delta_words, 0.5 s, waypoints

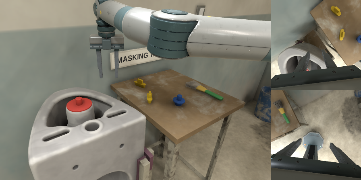R 762 153 744, 0 100 0, 100 0 3, 128. L -107 304 711, 0 100 2, 100 0 10, 53. Base. Camera 476, 1 47 88, 100 -2 0

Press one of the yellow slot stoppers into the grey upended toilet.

R right 0 L right 115 down 24 away 185 tipnear 1 cw 36 open 3 B500500500
